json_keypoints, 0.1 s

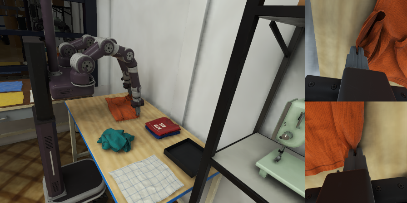R 486 -133 26, 15 -2 -99, 98 -13 15, 3. L 571 161 69, 24 -1 -97, -97 4 -24, 3. Base. Camera -194 -1191 711, 55 72 -41, 82 -56 11
{"right": {"points": [468.2, -129.7, 144.2, 474.6, -131.1, 23.8, 497.6, -134.1, 27.4]}, "left": {"points": [542.2, 162.9, 185.4, 560.3, 161.8, 66.2, 582.3, 161.0, 71.7]}, "base": [0.0, 0.0, 0.000]}

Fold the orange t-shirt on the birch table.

{"right": {"points": [456.1, -127.3, 147.1, 470.2, -130.0, 27.5, 489.6, -132.5, 31.6]}, "left": {"points": [524.6, 166.2, 191.3, 549.0, 163.9, 73.4, 568.2, 163.0, 79.0]}, "base": [-0.1, 0.0, 0.000]}
